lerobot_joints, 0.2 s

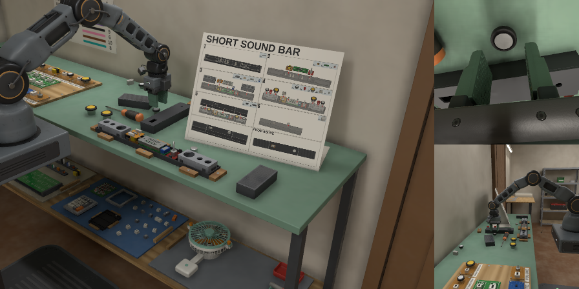R joints 6 53 77 0 51 -97, 609 -55 53, -1 0 -100, 100 2 -1, 39. Torso joints 483. Base. Camera -519 -1153 695, 72 52 -46, 60 -80 4
{"j1.pos": 5.6, "j2.pos": 52.8, "j3.pos": 76.8, "j4.pos": -0.2, "j5.pos": 50.7, "j6.pos": -96.7, "grip.pos": 41, "t1.pos": 483.2, "forward.pos": 0.0, "left.pos": 0.0, "turn_left.pos": 0.0}

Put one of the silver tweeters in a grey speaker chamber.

{"j1.pos": 5.1, "j2.pos": 53.8, "j3.pos": 77.0, "j4.pos": -0.2, "j5.pos": 49.5, "j6.pos": -96.2, "grip.pos": 41, "t1.pos": 483.1, "forward.pos": 0.0, "left.pos": 0.0, "turn_left.pos": 0.0}
